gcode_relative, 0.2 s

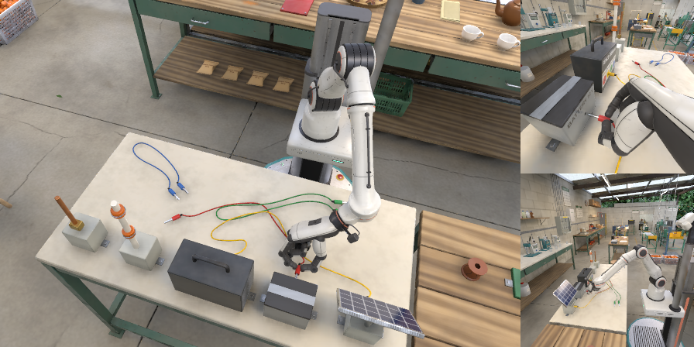R 719 41 898, 53 -2 -85, -3 -100 0, 0, tips 25 51 154, 26 79 157, 9 64 89, -15 61 79, -31 59 72. Base. Camera 1211 27 1985, -60 -14 -79, -26 96 3

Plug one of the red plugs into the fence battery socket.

G91 G1 X6.3 Y-0.8 Z-0.4
